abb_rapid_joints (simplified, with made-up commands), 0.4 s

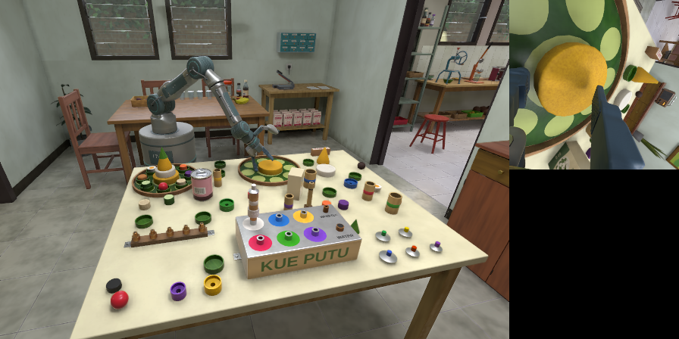R joints -60 51 95 86 30 -35, 271 672 76, -21 65 -73, -23 70 68, 90. Torso joints 269. Base. Camera 1634 629 694, -89 -3 -45, -4 100 1
MoveAbsJ [-60.3,50.7,94.7,86.4,30.1,-34.6], v10, fine, tool0;
g_MoveTo 89.8;
Set_torso [269.2];
Set_base [0.0,0.0,0.0];

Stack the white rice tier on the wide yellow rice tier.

MoveAbsJ [-59.5,50.2,96.1,87.6,30.5,-36.5], v30, fine, tool0;
